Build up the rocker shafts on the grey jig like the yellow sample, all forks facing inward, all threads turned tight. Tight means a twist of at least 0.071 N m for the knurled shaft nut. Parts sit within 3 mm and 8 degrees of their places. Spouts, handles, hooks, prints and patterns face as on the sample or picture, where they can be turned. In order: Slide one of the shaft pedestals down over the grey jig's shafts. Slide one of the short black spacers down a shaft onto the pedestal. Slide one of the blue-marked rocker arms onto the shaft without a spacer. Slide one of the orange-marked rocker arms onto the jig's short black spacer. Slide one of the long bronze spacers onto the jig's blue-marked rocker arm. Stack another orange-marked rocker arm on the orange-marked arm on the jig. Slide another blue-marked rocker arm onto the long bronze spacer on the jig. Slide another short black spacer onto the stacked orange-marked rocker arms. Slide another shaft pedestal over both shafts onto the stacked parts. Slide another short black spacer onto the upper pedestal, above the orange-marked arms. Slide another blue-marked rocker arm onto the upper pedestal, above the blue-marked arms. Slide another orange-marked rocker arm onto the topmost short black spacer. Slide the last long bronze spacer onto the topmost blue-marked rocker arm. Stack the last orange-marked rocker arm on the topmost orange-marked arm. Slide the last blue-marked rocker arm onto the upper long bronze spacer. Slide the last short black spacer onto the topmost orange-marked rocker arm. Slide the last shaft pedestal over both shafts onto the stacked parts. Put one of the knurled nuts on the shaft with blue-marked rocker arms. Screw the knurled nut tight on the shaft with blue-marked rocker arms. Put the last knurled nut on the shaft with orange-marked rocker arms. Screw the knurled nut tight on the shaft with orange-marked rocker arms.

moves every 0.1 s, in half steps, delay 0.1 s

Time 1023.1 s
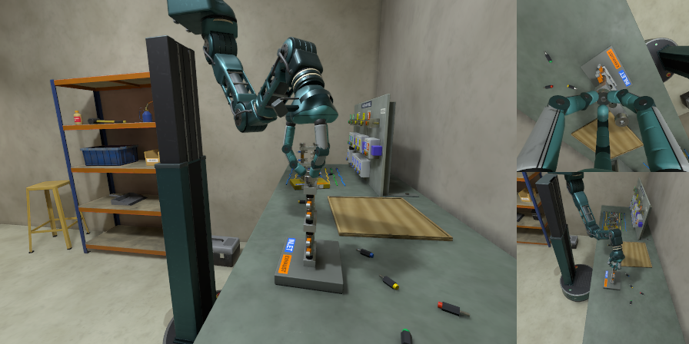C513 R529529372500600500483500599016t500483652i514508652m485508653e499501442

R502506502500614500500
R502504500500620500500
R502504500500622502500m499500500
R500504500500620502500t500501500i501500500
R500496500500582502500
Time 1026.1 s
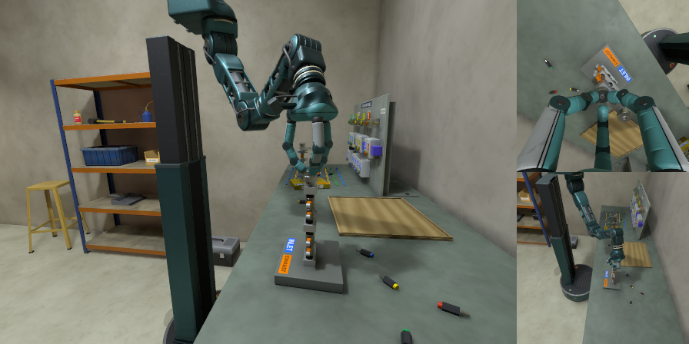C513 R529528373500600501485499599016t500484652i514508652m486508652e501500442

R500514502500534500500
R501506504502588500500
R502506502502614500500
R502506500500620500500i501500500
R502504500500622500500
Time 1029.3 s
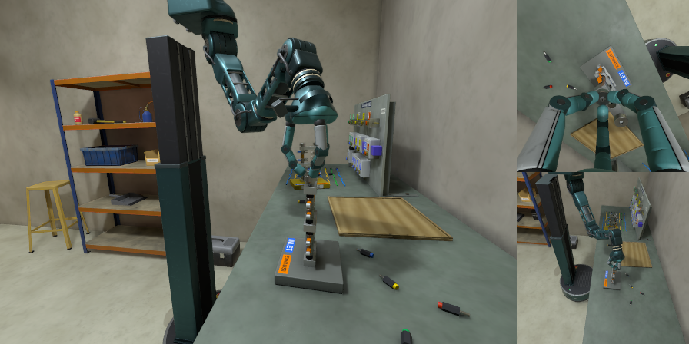C513 R529530373500600500481500598016t500484652i514508652m486508652e499501443

R502506500502616500500
R502506500500620500500
R502506500500620502500
R500504500500612502500t500499500
R500496500500572502500
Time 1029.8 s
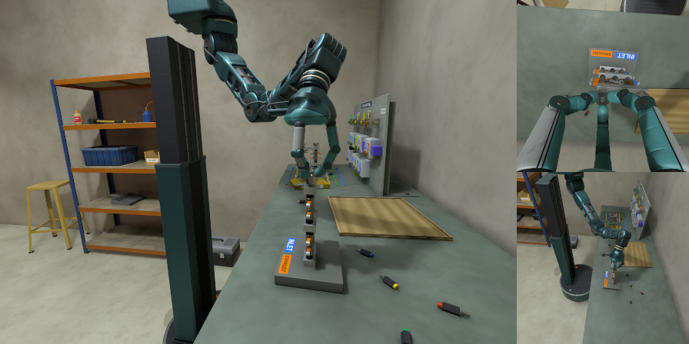C513 R529530373501600500573499569016t500484652i515508652m486508652e508492438

R500488500502518502500i500500501
R500488500502456500500
R500492502500406498500
R497498504500386500500t500501500
R498500502500382500500i500500499
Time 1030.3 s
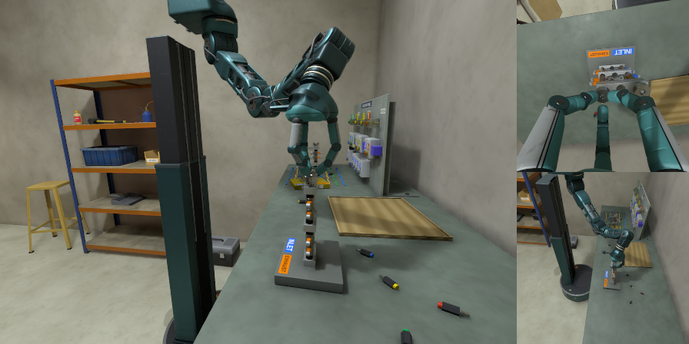C513 R530528373501600501570499572018t500483652i515509653m486508652e508492438

R498502500500382500500
R498504498498388500500
R500510498498430500500
R500516500500484500500
R499512504502546500500
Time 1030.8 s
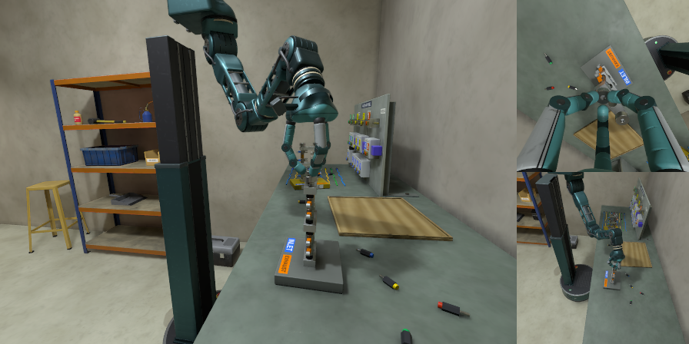C513 R529529372500600500480500598017t500484652i515508652m486508652e499501442

R499506504500594500500i500500501
R502506502500616500500
R502506500502622500500
R500506500502622500500
R500504502500614502500
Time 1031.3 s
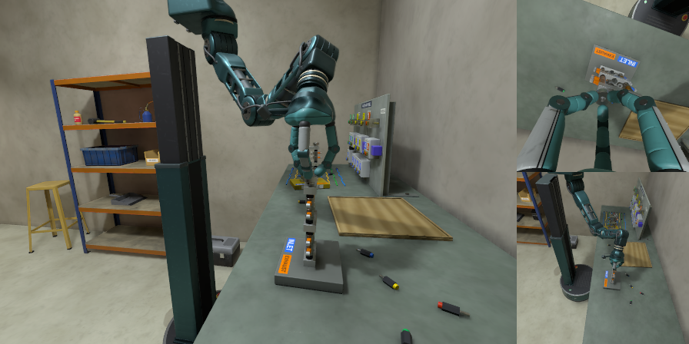C513 R529530373501600500555499583017t500483652i515508653m486508652e506495440

R500496502499572504500
R500488502502520502500
R500488500502456500500
R500492500500406500500
R497498504500386500500
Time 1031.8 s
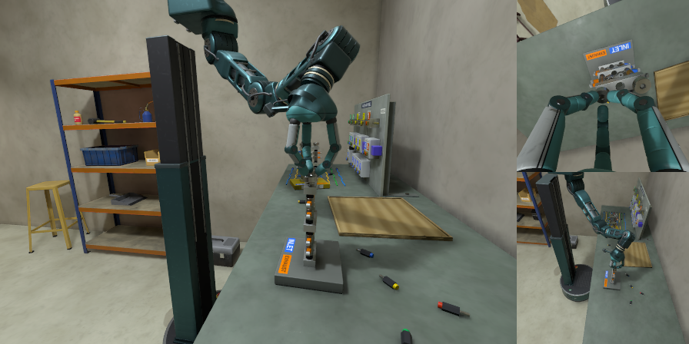C513 R530528372501600500582499557017t500484652i515508653m485508652e510489436

R497498504500382500500
R498502500498382500500
R498506498498390500500
R498510498498432500500
R500514500500484500500
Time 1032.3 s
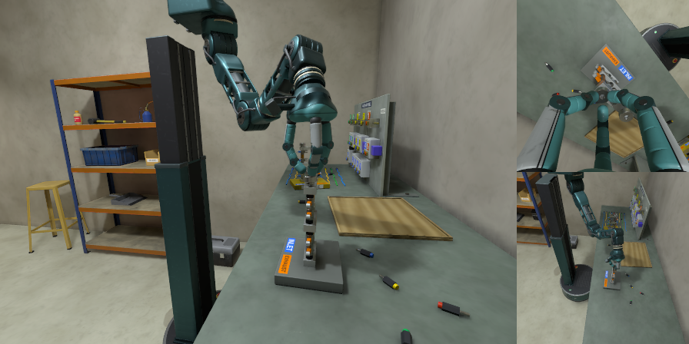C513 R529528373500600500490500599017t500484652i514508653m485508652e500501442

R500512502502546500500
R502506502502594500500
R502508502500616500500
R502506502500622502500
R502506502502622502500
